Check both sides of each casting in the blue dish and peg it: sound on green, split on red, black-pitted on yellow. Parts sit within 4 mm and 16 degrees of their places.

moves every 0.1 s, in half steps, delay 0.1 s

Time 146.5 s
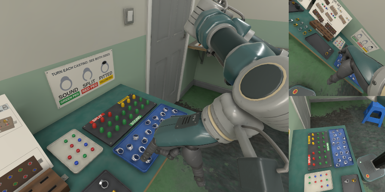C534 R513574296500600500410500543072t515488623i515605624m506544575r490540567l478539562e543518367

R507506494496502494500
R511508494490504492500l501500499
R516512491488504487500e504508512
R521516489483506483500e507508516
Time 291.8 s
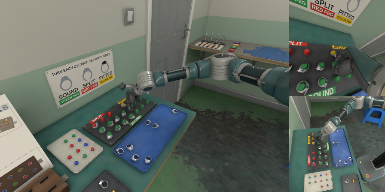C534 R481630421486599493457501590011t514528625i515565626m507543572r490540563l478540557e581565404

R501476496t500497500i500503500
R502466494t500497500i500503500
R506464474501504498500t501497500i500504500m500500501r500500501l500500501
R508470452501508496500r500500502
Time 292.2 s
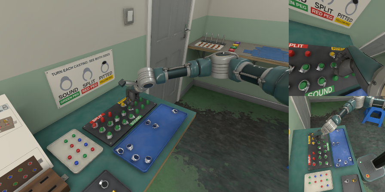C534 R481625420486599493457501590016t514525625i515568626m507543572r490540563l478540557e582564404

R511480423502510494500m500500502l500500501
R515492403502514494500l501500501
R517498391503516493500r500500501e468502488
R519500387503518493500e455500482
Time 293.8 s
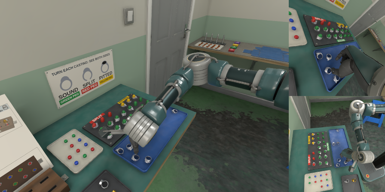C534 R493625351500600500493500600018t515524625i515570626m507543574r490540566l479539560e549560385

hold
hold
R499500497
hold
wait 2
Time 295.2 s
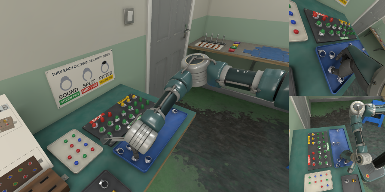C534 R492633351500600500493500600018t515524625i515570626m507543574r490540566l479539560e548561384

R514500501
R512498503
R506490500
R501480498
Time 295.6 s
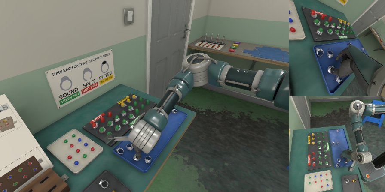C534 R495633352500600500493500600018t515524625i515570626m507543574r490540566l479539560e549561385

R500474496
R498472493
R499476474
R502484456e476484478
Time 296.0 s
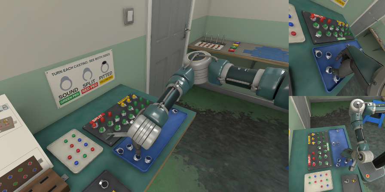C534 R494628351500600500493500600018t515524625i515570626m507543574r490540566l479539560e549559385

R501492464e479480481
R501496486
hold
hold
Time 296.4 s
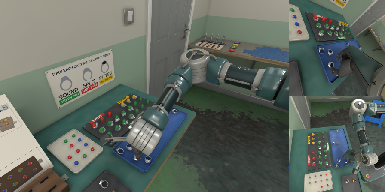C534 R495627346500600500493500600018t515524625i515570626m507543574r490540566l479539560e546556382

hold
hold
R500512496500508500500
R498524495500516500500
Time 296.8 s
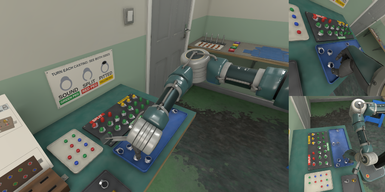C534 R495627346500600500493500600018t515524625i515570626m507543574r490540566l479539560e546556382

R498528495500514500500
R500526496
R501522496500502500500
R501514498
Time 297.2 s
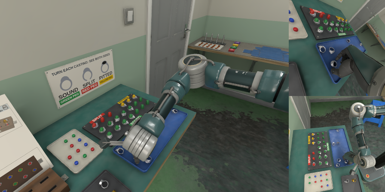C534 R494633345500600500501500600018t515524625i515570626m507543574r490540566l479539560e544560380

R501506498
hold
Ri500500499
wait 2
R503500499t500500499
hold
R503498499t499500499
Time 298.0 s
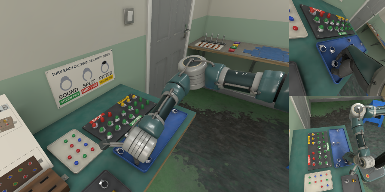C534 R494634345500600500501500600018t515524624i515570625m507543574r490540566l479539560e544561380

hold
Rt500501500m500500499l500500499
Rm500500498r500500499l500501499
Rt500503501i500497501m499500500r499500500l500501500
Rt500503501m500500501l500500501
Rt500504500i500496500r500500501
Rt500505500i500494500
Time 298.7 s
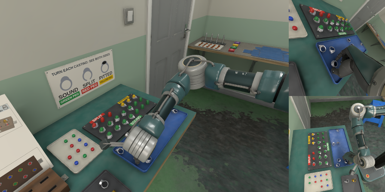C534 R494634346500600500501500600015t515526625i515568626m506543574r490540566l478539559e544561380

Rt500505500i500494500
Rt500501500i500499500
Rt500501499i500498499m500500499r500500499l501500499
Rm500500498r500500498l501500498
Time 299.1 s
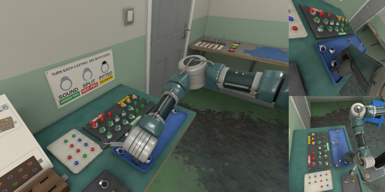C534 R494634346500600500501500600010t515529625i515565626m507543574r490540566l478539560e544561380

Rt500504499i500496499
Rr500500498
Rm500500499
R501498498
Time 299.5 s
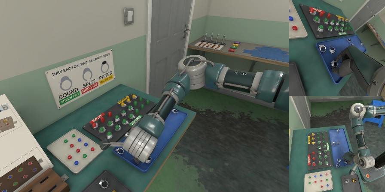C534 R494634346500600500501500600010t515529624i515565626m507543572r490540564l479539558e544561380

R501488498
R498478499499500502500
R488468504492498510500
R476462508482494519500
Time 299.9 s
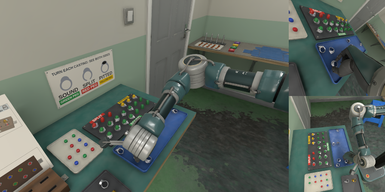C534 R494632346500600500501500600010t515529624i515565626m507544572r490540564l479539558e545560381

R463462513470490527500e547478549
R453466516463486535500
R447466516457484539500
R445464515454484540500
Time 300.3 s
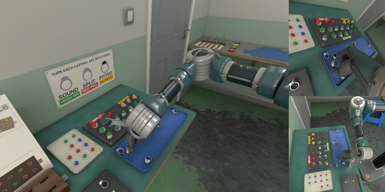C534 R486624348483596480493519598010t515529624i515565626m507544572r490540564l479539558e554557389

R447454514453484542500
R452442513455484544500e576512543
R459428516455484544500e577508539
R465416518453484544500e570512530
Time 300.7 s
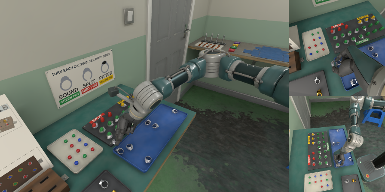C534 R474614350461576448472544585010t515529624i515565626m507544572r490540564l479539558e569560399

R472406523453484544500e567510526
R478400528453484544500
R487390534453484544500
R495382539453486544500
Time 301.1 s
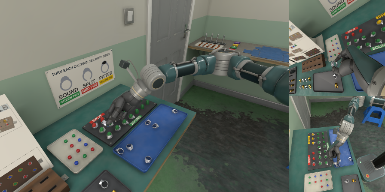C534 R467594354451540423447557563010t515529624i515565626m507544572r490540564l479539558e582561405

R503378546453486542500
R509384549457486539500
R513402544465488534500
R515426534473492526500
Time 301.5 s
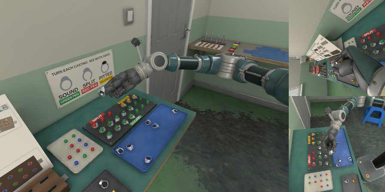C534 R468567364454499411425554538010t515529624i515565626m507544572r490540564l479539558e590567406

R511456517483494515500
hold
hold
hold
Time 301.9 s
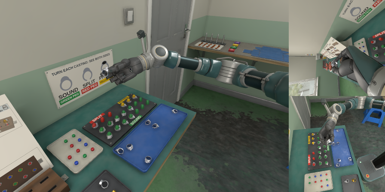C534 R470556369458482411418549529010t515529624i515565626m507544572r490540564l479539558e592572405

hold
hold
R507520494513496499500
R513542490531492497500
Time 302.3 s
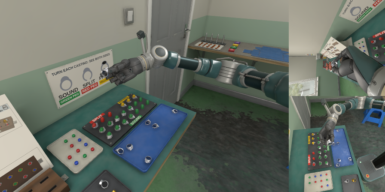C534 R470557369459483411418549529010t515529624i515565626m507544572r490540564l479539558e592573405

R519564490546486497500
R524580492555482496500e507488503
R529592503562482496500e511486504
R532594512566480496500
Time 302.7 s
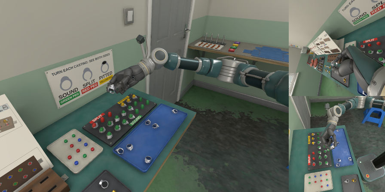C534 R474573368468516406415540535010t515529624i515565626m507544572r490540564l479539558e593571406

R532592523569480495500
R528588533569480495500
R528584543569478495500
R527578551569478495500
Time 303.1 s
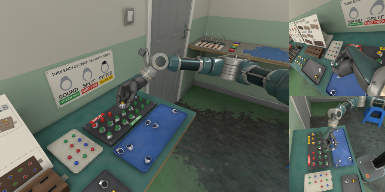C534 R481595374483560422411525539010t515529624i515565626m507544572r490540564l479539558e594569406

R525570562567480494500
R525564568566480496500e503486503
R523554573568480497500
R519544576568480497500
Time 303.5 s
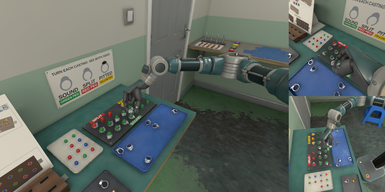C534 R487611390495591458406510533010t515529624i515565626m507544572r490540564l479539558e595567407

R515538577566480496500
R512536573560482496500
R508532561551486496500
R506530545537490498500
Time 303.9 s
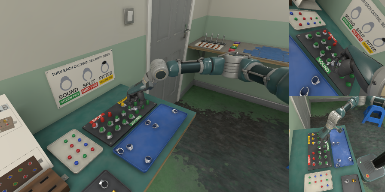C534 R490619408501600502402500522010t515529624i515565626m507544572r490540564l479539558e596565407

R504524523522494498500
R502518505
hold
R501502496
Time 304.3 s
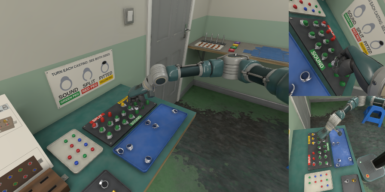C534 R491624413502599516402499518010t515529624i515565626m507544572r490540564l479539558e596567407

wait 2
R501502496
R501508496
R501516496
R501520496
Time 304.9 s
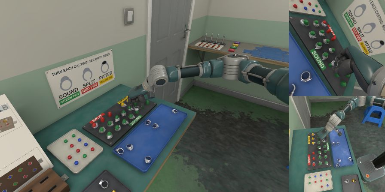C534 R491625413502599515402499519010t515529624i515565626m507544572r490540564l479539558e596567407

R501520498
R501516498
R501512498
R501508496
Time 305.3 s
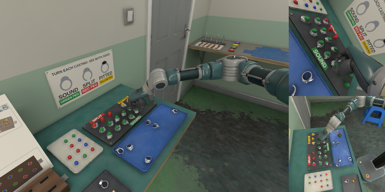C534 R491630413502599515402499519010t515529624i515565626m507544572r490540564l479539558e596569407

R501504496
Re497494501
hold
hold
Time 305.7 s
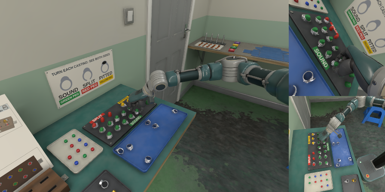C534 R491631413502599515402499519010t515529624i515565626m507544572r490540564l479539558e595569407

R501496498t500502500
R501494498t500501500i500499500
R501492498t500499500i500501500
R501488496i500502500
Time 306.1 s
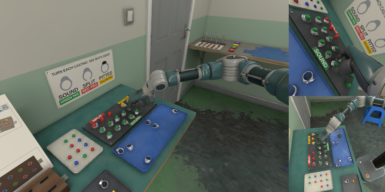C534 R491631413502599515402499519011t515528625i515565626m507543572r490540564l479539558e595568407

R501476496t500498500i500502500
R500464494500498500500t500497500i500503500
R502462473498492499500t500496500i500504500m500500501r500500501l500500501
R503468443496484499500m500500502
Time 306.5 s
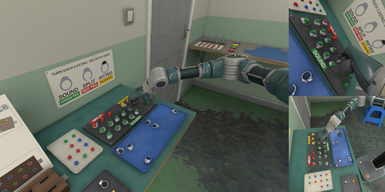C534 R491626413502599515402499518014t515526625i515567626m507543572r490540564l479539558e596567407

R502480413494476500500r500500502
R502492391490470498500l500500501
R501500378488466497500
R500500373488466497500e480504496
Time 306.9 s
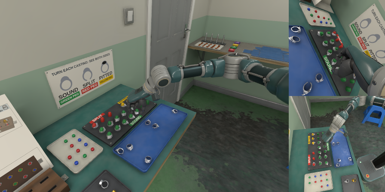C534 R491622396500599511400500502018t514524624i515570626m507543574r490540566l479539559e596566407

R502506374489466500500e474506494
R503512383489468500500e473512492
R504518403490472498500m499500501e474518490
R501516427492480499500e478516491
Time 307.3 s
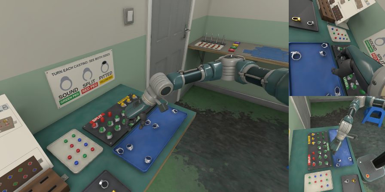C534 R491624371499600504402500478018t514524624i515570626m507543574r490540566l479539559e591568406

R501510460496488499500e487510495
R502504484498496499500e496504499
R501498496e500500500
Re502498501
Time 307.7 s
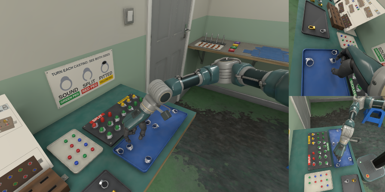C534 R491626361500600500405500468018t514524624i515570626m506543574r490540566l479539559e587570405

hold
hold
R501512498
R501524498
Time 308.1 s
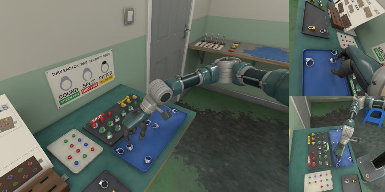C534 R491626361500600500405500468018t514524624i515570626m506543574r490540566l479539559e588570405

R501528498
R501524498
R501520496
R501514496
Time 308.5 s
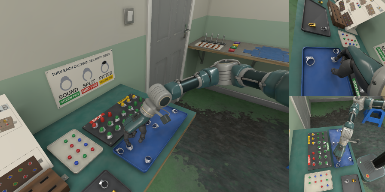C534 R491631361500600500405500468018t514524624i515570626m506543574r490540566l479539559e587572404

R506506500
R512502503
R514500503
R513498501
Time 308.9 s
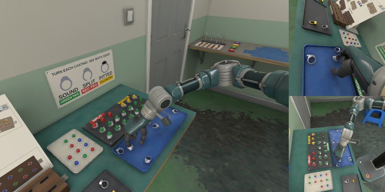C534 R492633361500600500405500468018t514524624i515570626m506543574r490540566l479539559e588573404

R507490498
R501482498
R499474497
R495472496
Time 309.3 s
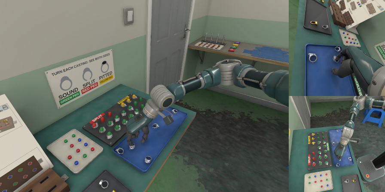C534 R493632362500600500405500468018t514524624i515570626m506543574r490540566l479539559e590572405

R477476489
R460482482
R467490485
hold
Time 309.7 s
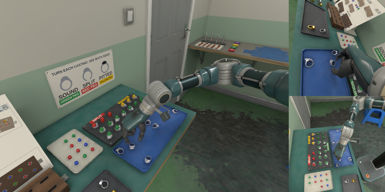C534 R489627360500600499405500468018t514524624i515570626m506543574r490540566l479539559e585571404

R501498498
hold
R501500498
hold
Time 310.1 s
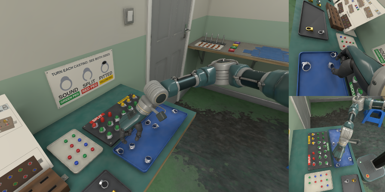C534 R487626360500600500405500468018t514524624i515570626m506543574r490540566l479539559e584571403

hold
R501500498
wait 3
R503502499500512500500
R504506500502526501500
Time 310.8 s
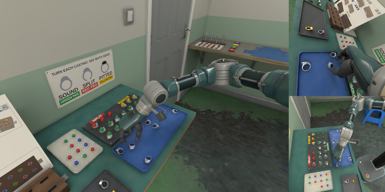C534 R487627360500600500405500469018t514524624i515570626m506543574r490540566l479539559e584571403

R507514498502532501500
R507520498500530500500
R504524500500518500500e499508497
R501522498
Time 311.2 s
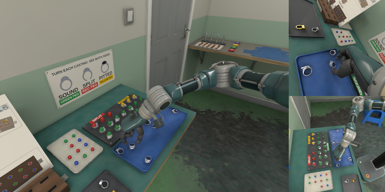C534 R488630360500600499401500490018t514524624i515570626m506543574r490540566l479539559e585574403

R501516498
R501512496
hold
hold
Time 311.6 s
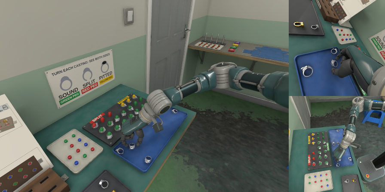C534 R488634360500600500400500491018t514524624i515570626m506543574r490540566l479539559e584575403

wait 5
R501498498t501506500i500494500
hold
Rt500505500i500494500
Rt500505500i500494500
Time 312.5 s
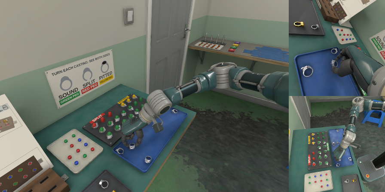C534 R488634360500600500400500490011t515528625i515566626m506543574r490540566l479539559e584575403

Rt500502499i500496499m500500499
Rm500500498r500500499l500500499
R501494496r500500498
R501484496i500498499m500500498l500501498
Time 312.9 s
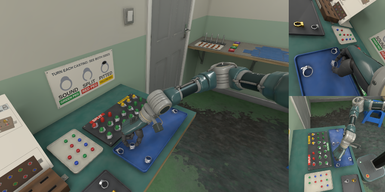C534 R488633360500600500400500491011t515528624i515564626m506544573r490540565l478539559e584575403

R503472497494500498500
R509466499481502495500
R516466502467504491500
R522472504453506488500
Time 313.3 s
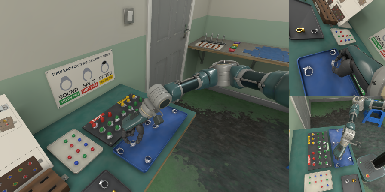C534 R489628360502600491400501491011t515528624i515564625m506544572r490540564l478540557e586573404

R526478506446506485500
R525480508441506485500
R523474513438506484500
R521466517438508484500
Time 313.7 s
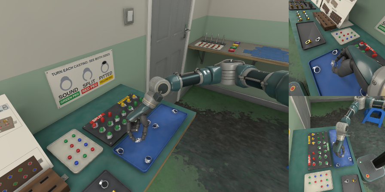C534 R495623361511588453401509494011t515528624i515564625m506544572r490540564l478540557e593573405

R519458523438508484500
R518452531438506484500
R514444540436506483500
R511440547436506483500
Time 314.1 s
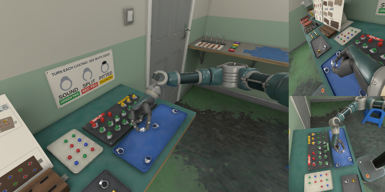C534 R499613366516556419402517493011t515528624i515564625m506544572r490540564l478540557e597576405

R508436555439506485500
R504434560441506485500
R503442557449506487500e479526487
R502454550459504488500e474532483
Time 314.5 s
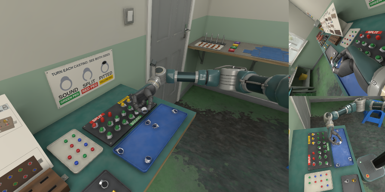C534 R500598378515515402403524489011t515528624i515564625m506544572r490540564l478540557e596580404

R502470533473502492500e477526487
R501484513486500497500
hold
hold
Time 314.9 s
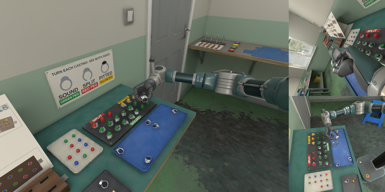C534 R500592384514497401404526486011t515528624i515564625m506544572r490540564l478540557e592584401

hold
hold
R498516495514500501500
R495534496531500504500
R494550500547500506500
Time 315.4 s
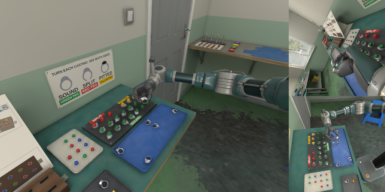C534 R500595384514504401404526488011t515528624i515564625m506544572r490540564l478540557e592584401

R491560507558500506500
R488566519564502506500
R486566531569502506500
R486558542571502506500
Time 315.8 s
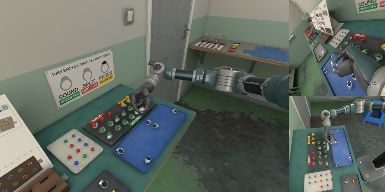C534 R497610387513544411403525499011t515528624i515564625m506544572r490540564l478540557e592581403

R484550552571500506500
R484538562570500508500e501470509
R483528571570500508500
R484514578571502506500
